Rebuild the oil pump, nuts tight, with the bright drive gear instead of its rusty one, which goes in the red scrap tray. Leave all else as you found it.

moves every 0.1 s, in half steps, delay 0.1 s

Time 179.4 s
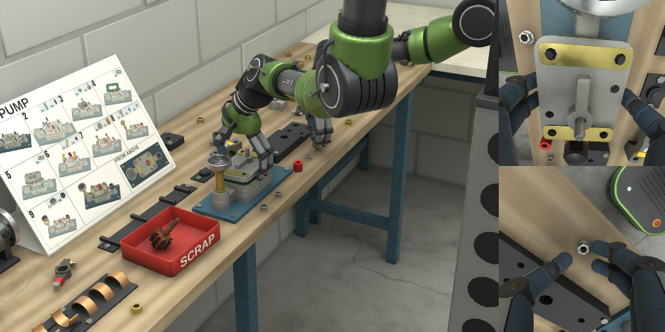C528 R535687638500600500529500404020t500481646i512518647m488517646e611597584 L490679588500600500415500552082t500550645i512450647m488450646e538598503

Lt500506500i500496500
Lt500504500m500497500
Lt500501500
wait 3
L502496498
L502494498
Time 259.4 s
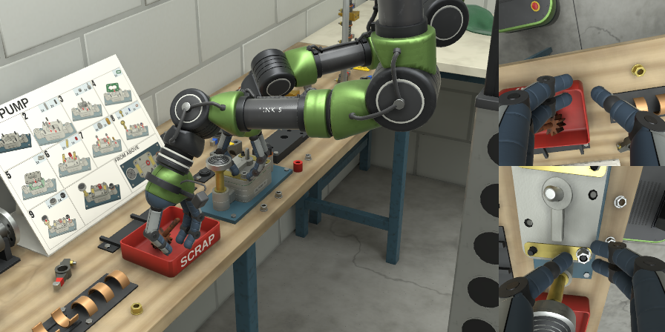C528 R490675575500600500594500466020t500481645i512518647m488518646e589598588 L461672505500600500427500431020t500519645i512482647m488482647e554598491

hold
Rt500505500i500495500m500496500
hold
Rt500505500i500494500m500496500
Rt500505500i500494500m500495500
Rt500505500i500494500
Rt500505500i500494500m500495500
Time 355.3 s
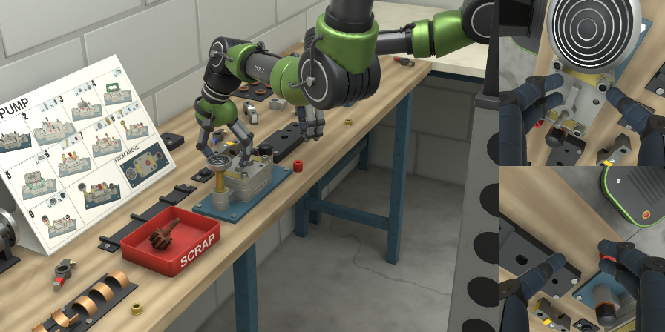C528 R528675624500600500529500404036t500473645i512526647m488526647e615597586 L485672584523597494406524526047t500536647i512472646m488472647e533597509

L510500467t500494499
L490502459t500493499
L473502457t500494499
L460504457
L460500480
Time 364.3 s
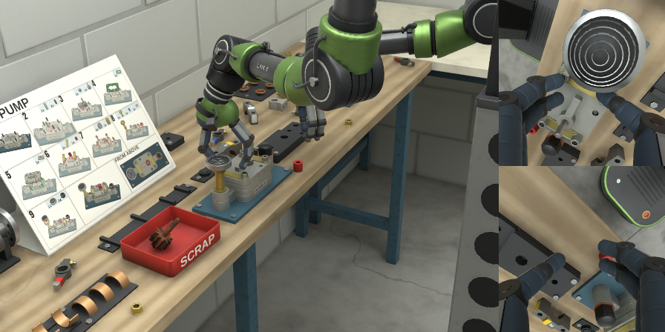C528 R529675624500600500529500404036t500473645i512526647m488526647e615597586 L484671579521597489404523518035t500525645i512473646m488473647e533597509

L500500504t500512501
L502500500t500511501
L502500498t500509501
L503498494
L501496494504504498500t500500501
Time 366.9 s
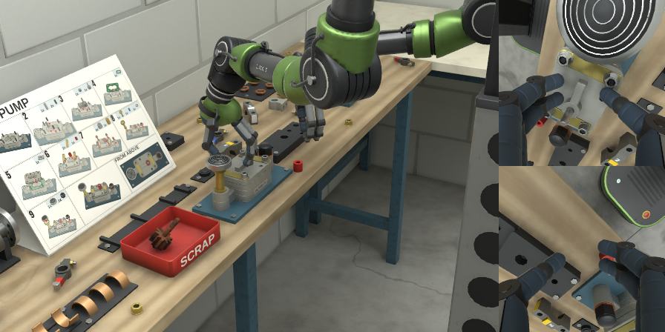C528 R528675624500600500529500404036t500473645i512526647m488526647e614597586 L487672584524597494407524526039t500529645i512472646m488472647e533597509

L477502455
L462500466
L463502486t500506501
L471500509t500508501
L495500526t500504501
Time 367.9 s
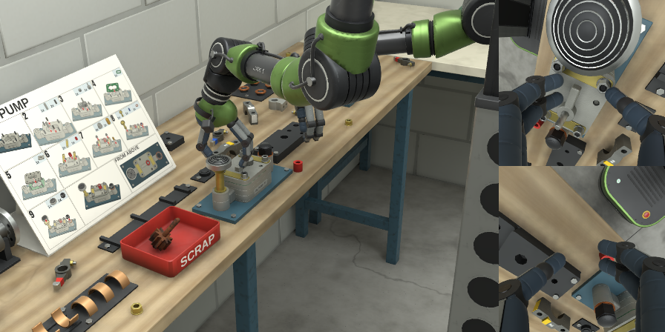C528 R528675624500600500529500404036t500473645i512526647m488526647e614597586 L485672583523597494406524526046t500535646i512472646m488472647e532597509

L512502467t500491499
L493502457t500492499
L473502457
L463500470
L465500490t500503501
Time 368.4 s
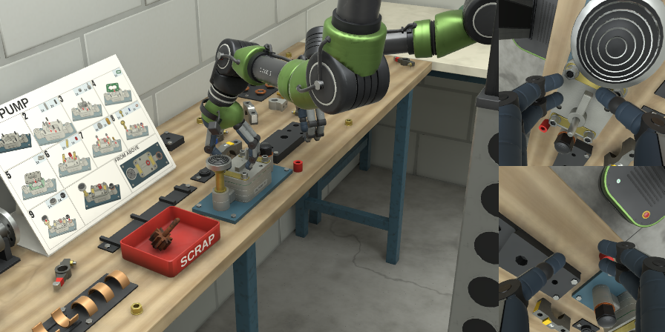C528 R529675624499600500529500404036t500473645i512526647m488526647e615597586 L487672579523597494407524526035t500524644i512472646m488472647e535598506

L477498512t500504501
R502500500 L497500526t500505501
L516498534
L531498534t500503500
L542500525
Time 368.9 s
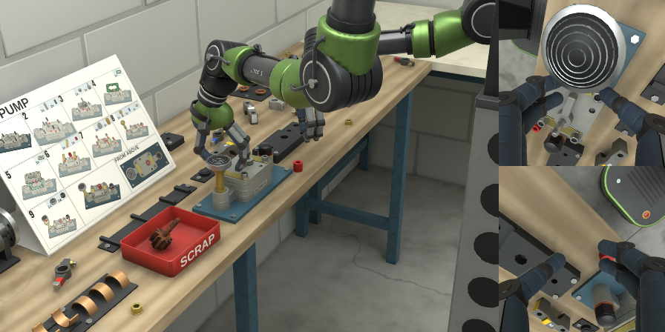C528 R528675624500600500529500404036t500473645i512526647m488526647e614597586 L482672581523597494406524526043t500532646i512472646m488472647e532597509

L542502507
L532504485t500494500
L514504467t500494500
L493504457t500496500
L472502459
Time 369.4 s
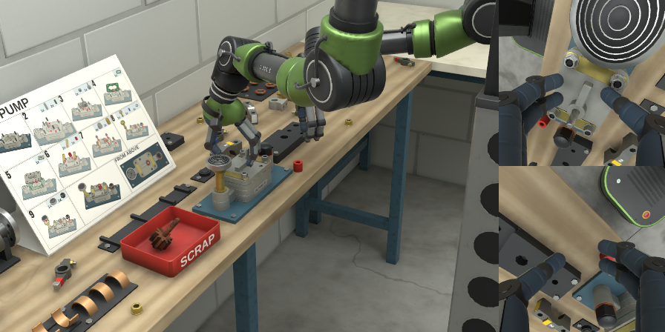C528 R528675624500600500529500404036t500473645i512526647m488526647e615597586 L488672583523597494407524527039t500528645i512472646m488472647e534598507

L460502463
L463500486t500504501
L475498509t500506501
L497500526
L516500534t500502500
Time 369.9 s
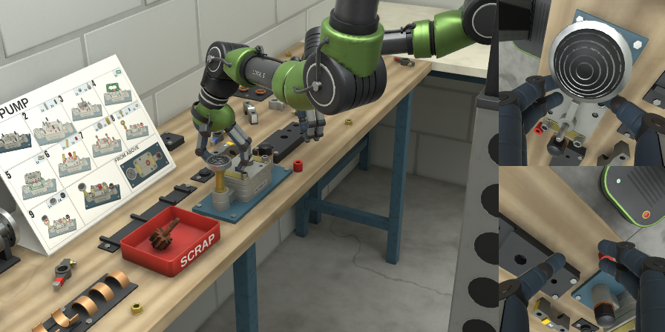C528 R528675624500600500529500404036t500473645i512526647m488526647e614597586 L482672578524597494407525526038t500527645i512472646m488472647e533598507

L531498532t500501500
L540500524
L540502504
L532502485t500493499
L514502467
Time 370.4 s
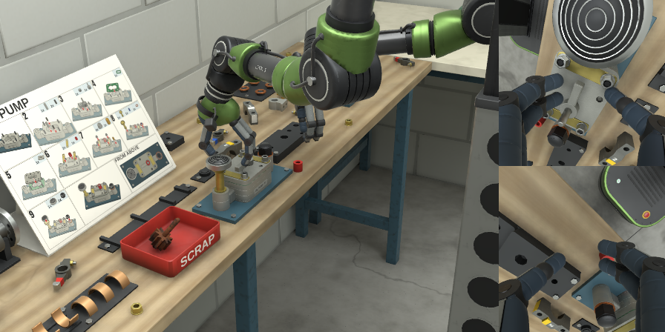C528 R528675624500600500529500404036t500473645i512526647m488526647e615597586 L487672584523597494407524526043t500532646i512472646m488472647e533597508

L493502457t500495499
L473504455t500496500
L463504456
L462502462
L467502472t500502500
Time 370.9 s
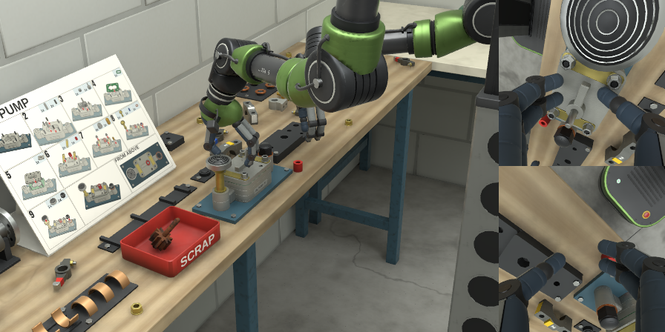C528 R529676625499600499529500404036t500473645i512526647m488526647e615597586 L486672583525597496408525530034t500523645i512472646m488472647e534598507

L482502484t500507501
L497500494t500510501
L512502497t500512502
L523502496t500514502
L525502489t500515502
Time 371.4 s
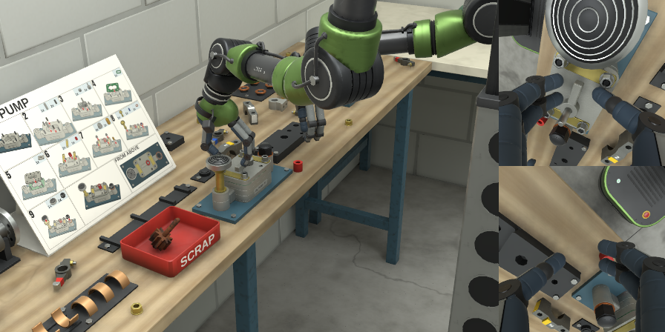C528 R528675624500600500529500404036t500473645i512526647m488526647e614597586 L485672584524597495407525528033t500522644i512472646m488472647e533597509

L522502478t500514501
L508504465t500512501
L491506455
L473508453t500505501
L461508453
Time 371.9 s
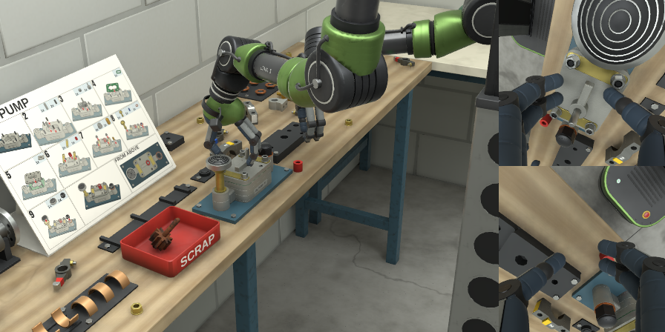C528 R529676625499600500529500404036t500473645i512526647m488526647e614597586 L488671583523597496407524528043t500532645i512472646m488472647e534598506

L460508461t500505502
L465506472
L499498490502500500500t500511502 B500500500
Lt500514502
R499498494 Lt500516502
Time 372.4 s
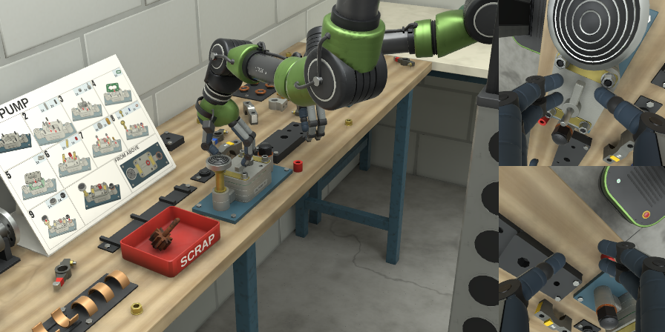C528 R529675625499600500529500404036t500473645i512526647m488526647e615597586 L486672583525597497408525531035t500524645i512472646m488472647e534598507

Lt500514501
Lt500509501
L503504492
L504504496496496500500t500503501
L504500496492494501500t500498500
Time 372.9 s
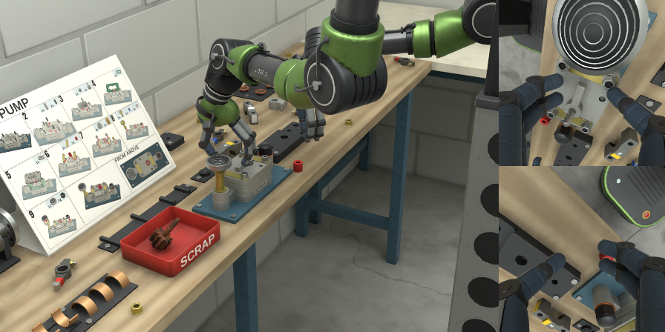C528 R528675624500600500529500404036t500473645i512526647m488526647e615597586 L485671582524597498408524531050t500539647i512472646m488472647e534598506

L504498498486488502500t500495500
L504492496486490502500t500493499
L504486496t500491499
L504482496494496501500t500490499
L502480498t500491499
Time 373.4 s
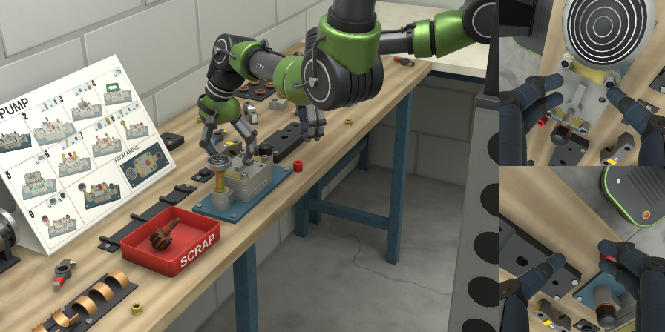C528 R529675624500600500529500404036t500473645i512526647m488526647e615597586 L486670583523597493406524525047t500536646i512472646m488472647e533597509

L503488506t500491499
L502500516t500498499
L500512518
L501518512
L499520506t500501500
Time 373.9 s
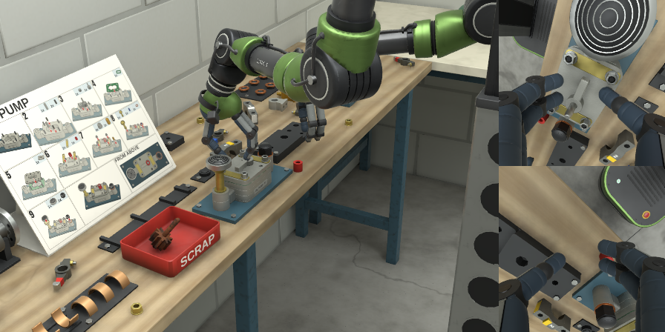C528 R529675624500600500529500404036t500473645i512526647m488526647e615597586 L486669584523597492406524524039t500528645i512472646m488472647e532597511

L500522500
L502518498
hold
hold
hold
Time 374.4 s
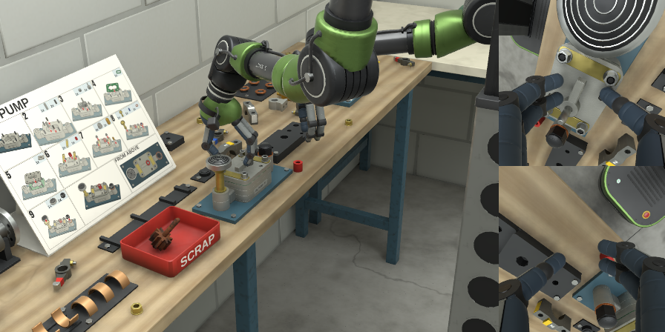C528 R529675624500600500529500404036t500473645i512526647m488526647e615597586 L486673585523597492406524524040t500529645i512472646m488472647e532597512

hold
L510496485502502498500
L515494471504502498500
L509494459
L493496455
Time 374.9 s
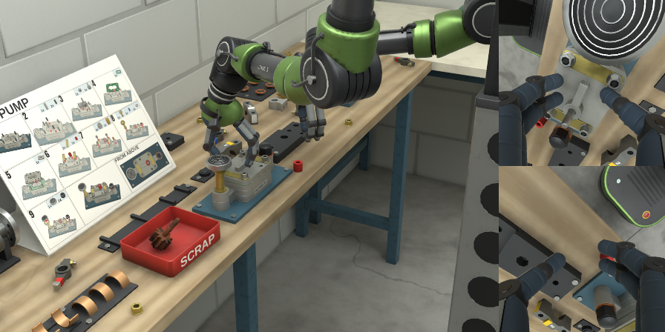C528 R529675624500600500529500404036t500473645i512526647m488526647e615597586 L488672583524597494406524525039t500528645i512472646m488472647e533597509

L475500455500500500500t500501501
L463502456
L460502463
L465500474t500505500
L479500486t500509501
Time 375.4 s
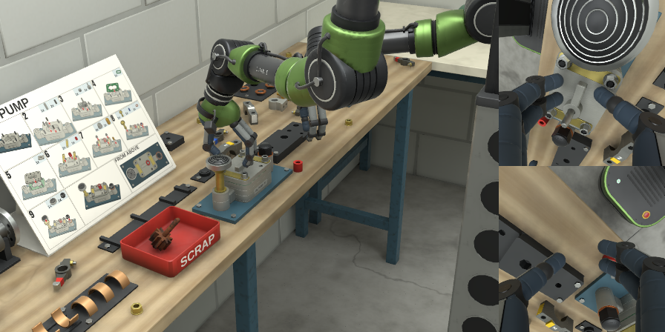C528 R530676626499600499529500404036t500473645i512526647m488526647e615597586 L485672584525597496408525529031t500520644i512472646m488472647e533598508

L494500495t500513501
L510502499t500515502
L522502500t500517502
L525502491t500516502
L522504480t500514502
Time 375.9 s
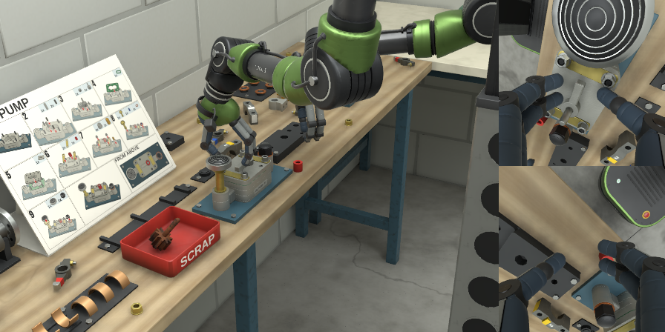C528 R528675624500600500529500404036t500473645i512526647m488526647e614597586 L486672584524597495407524527040t500529645i512472646m488472647e533597509

L508506467
L493508457
L475508453t500504501
L463510454t500503501
L462508464t500503501
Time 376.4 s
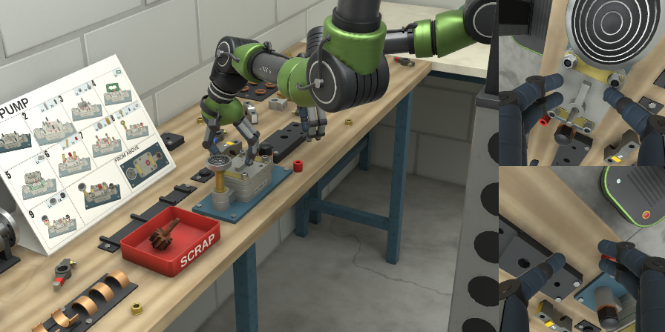C528 R529676625499600499529500404036t500473645i512526647m488526647e615597586 L487671583523597497407523529044t500532646i512472646m488472647e534598507

L469508474t500504501
L494510499t500501501
L513502530t500496500
L530498537t500494499
L537498530
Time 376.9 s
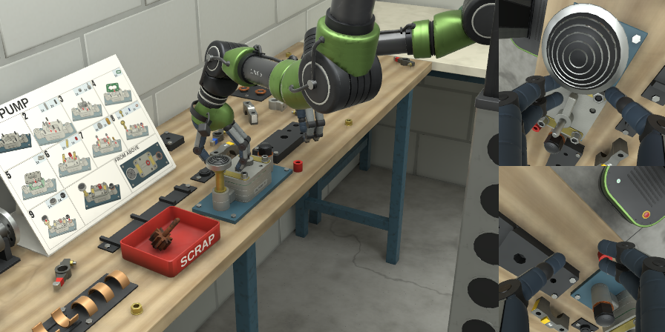C528 R528675623500600500529500404036t500473645i512526647m488526647e615597586 L483673580524597494407525526046t500534646i512472646m488472647e533597508

L537498510t500493499
L530500487t500490499
L512498467t500491499
L491500455t500494499
L472500461
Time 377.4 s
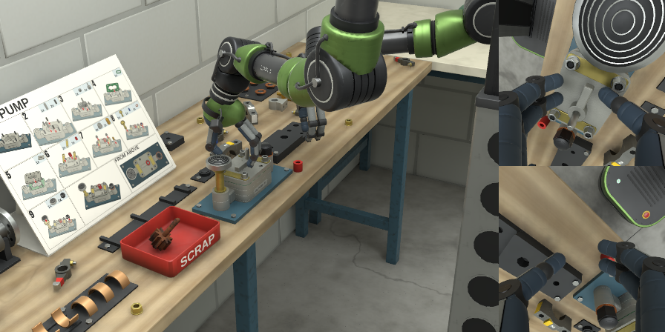C528 R529675624499600500529500404036t500473645i512526647m488526647e615597586 L488672581523597494406524526036t500525645i512472646m488472647e534598507

L463500472t500501500
L464500494t500503500
L477500512t500505501
L497500528t500505501
L516498534t500504501
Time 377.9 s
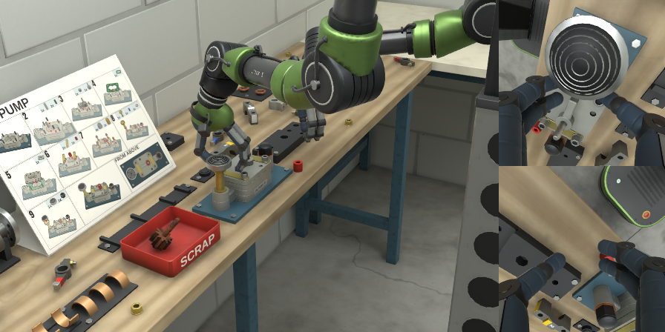C528 R528675624500600500529500404036t500473645i512526647m488526647e615597586 L482673579524597494406525525039t500528645i512472646m488472647e533598508

L531498532t500503501
L540500524
L538502504t500497500
L532502485t500494499
L511500469t500493499
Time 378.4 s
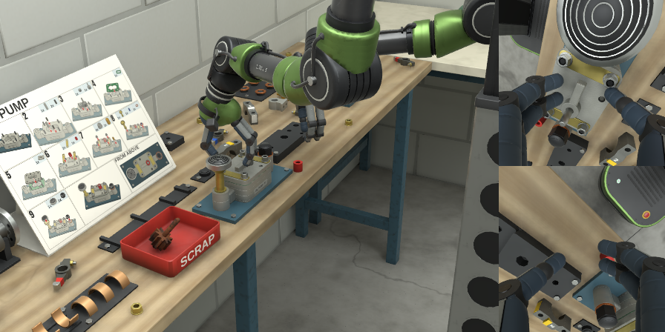C528 R529675624500600500529500404036t500473645i512526647m488526647e615597586 L487672584523597494406524526045t500534646i512472646m488472647e533597509

L495502457t500493499
L475502455t500495499
L463504456t500495499
L462502462
L469504472
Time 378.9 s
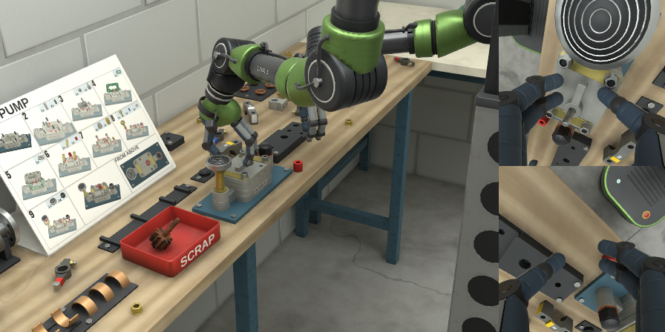C528 R529676626499600499529500404036t500473645i512526647m488526647e615597586 L485672584524597497407524529035t500524645i512472646m488472647e534598507

L488506485t500503500
L500504496t500506501
L508502503t500509501
L511502509t500511502
L509502509t500512502
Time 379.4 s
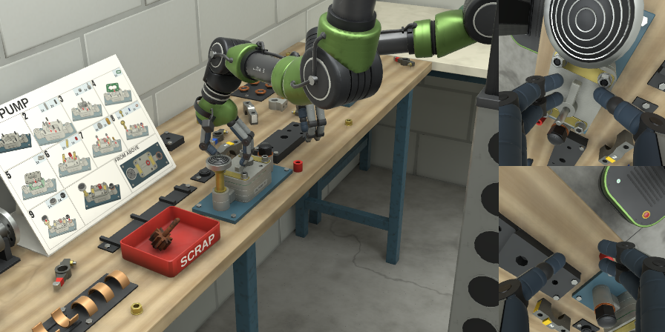C528 R528675624500600500529500404036t500473645i512526647m488526647e615597586 L484672584524597495407524527034t500523644i512472646m488472647e532597510

Lt500511502
Lt500509501
Lt500505501
Lt500498500
Lt500495500
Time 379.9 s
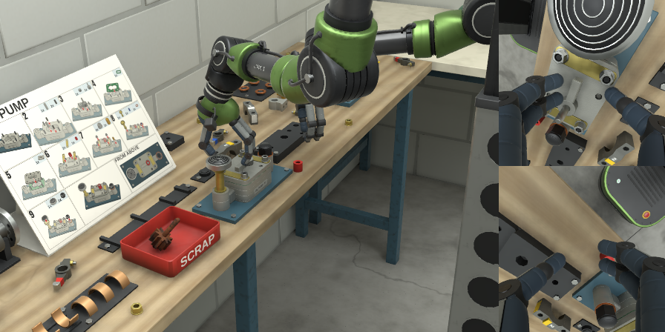C528 R529675624500600500529500404036t500473645i512526647m488526647e615597586 L485673585524597494406525525046t500535646i512472646m488472647e532597511

hold
hold
hold
L502500496
hold
hold
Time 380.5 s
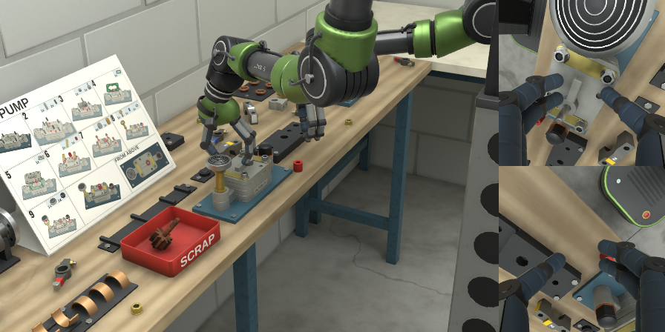C528 R529675624500600500529500404036t500473645i512526647m488526647e615597586 L485673585524597494406524525041t500530646i512472646m488472647e532597511

hold
hold
L496490498500492504500t500494500i500508500m500508500
L490482495501480510500i500510500m500510500
L485484492500466516500t500494500i500506500m500505500
L479492488500454522500t500494500i500505500m500505500
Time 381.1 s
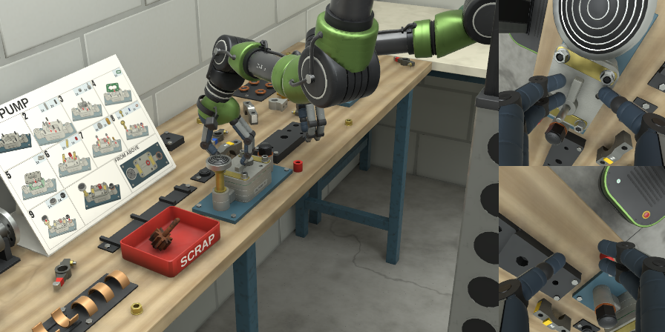C528 R529675624500600500529500404036t500473645i512526647m488526647e615597586 L484671585521598495405522520029t500525646i512478646m488479647e532597510

L475502487499446526500t500497499i500501500m500502500
L475506485499442528500t500490497i500507498m500508498
L475512487501444526500t500496499i500502500m500502500
L479514490501452524500t500489497i500507498m500507498
L485518492500466516500t500500501i500500501m500501500
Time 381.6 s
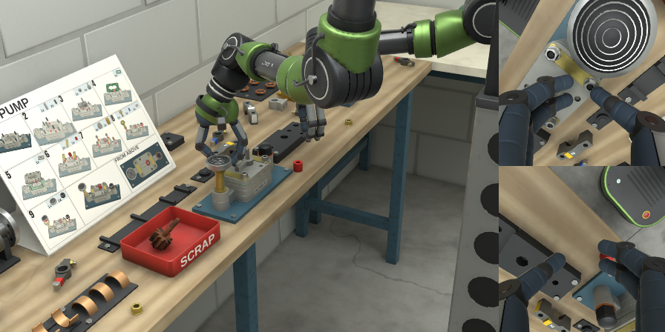C528 R529675624500600500529500404036t500473645i512526647m488526647e615597586 L480672583506600500401506486016t500516644i512483646m488484646e533597511

L492518495t500503502i500498501m500498501
L498514498t500506502
hold
hold
hold
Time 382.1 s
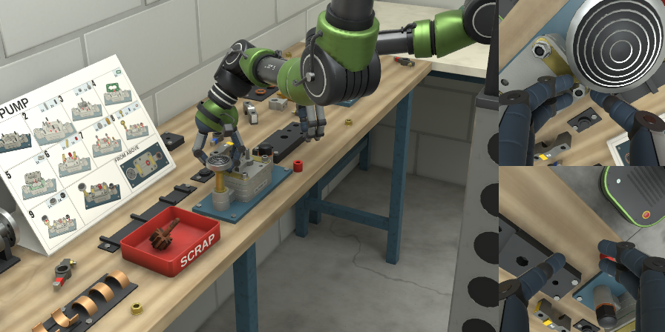C528 R529675624500600500529500404036t500473645i512526647m488526647e615597586 L478675582501600500403501474019t500519645i512482646m488483647e533597512

hold
Lt500489500i500509500m500510499
Li500508500
Li500507501m500510499
Lt500495499i500508500m500508498
Lt500493498i500510498m500511497
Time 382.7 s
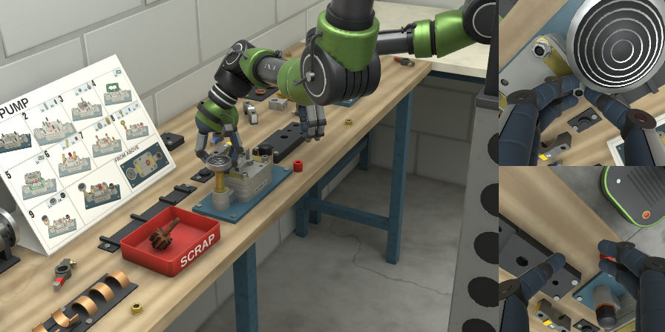C528 R529675624500600500529500404036t500473645i512526647m488526647e615597586 L478675582501600500403501474004t500511646i512490647m488489647e532597512

Lt500491496i500512497m500513496
Lt500488495i500513495m500514495
Lt500486493i500512494m500515493
Lt500483492i500508495m500515493
Lt500481490i500506496
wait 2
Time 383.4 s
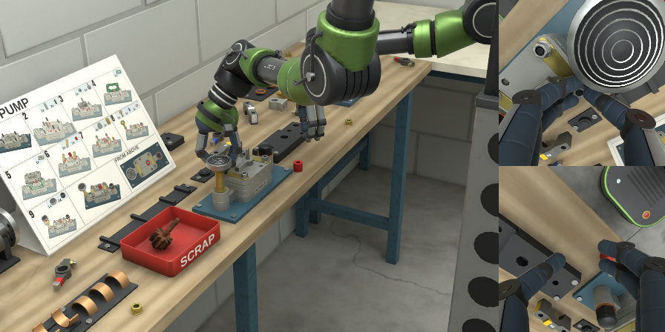C528 R529675624500600500529500404036t500473645i512526647m488526647e615597586 L478675582501600500403501474001t500509645i512493647m488490647e533597512

hold
L502500498500522502500
L502500500500542502500
L502500500500560502500
L502500498500564502500t500497499i500503498
L502500498500550502500t500496499i500504497
